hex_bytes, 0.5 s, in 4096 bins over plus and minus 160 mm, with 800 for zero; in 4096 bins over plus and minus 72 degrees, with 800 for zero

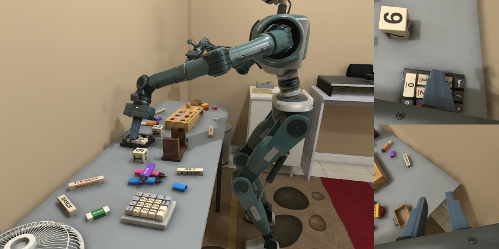R -8 217 1632, -56 64 -52, -68 0 74, 29. L -205 378 894, -22 85 -47, -91 0 41, 0. Base. Camera 426, 0 35 94, 100 0 0

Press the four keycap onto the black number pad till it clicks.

800800800800800800BC78627F97557F9806800FFF800800800
